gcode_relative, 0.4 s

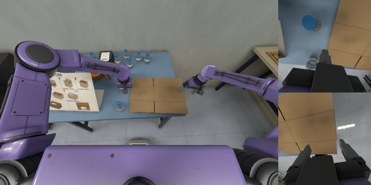R 492 -332 119, 1 20 -98, -3 -98 -20, 94. L 505 92 107, 0 0 -100, -3 -100 0, 0. Base. Head 0 60. Camera 116 0 757, 50 0 -87, 0 -100 0

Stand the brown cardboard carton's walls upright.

T1 G91 G1 X-0.4 Y1.0 Z-65.0
T2 G91 G1 X-0.2 Y-0.1 Z-66.0 A0.0 B0.0 C0.0 S0.3
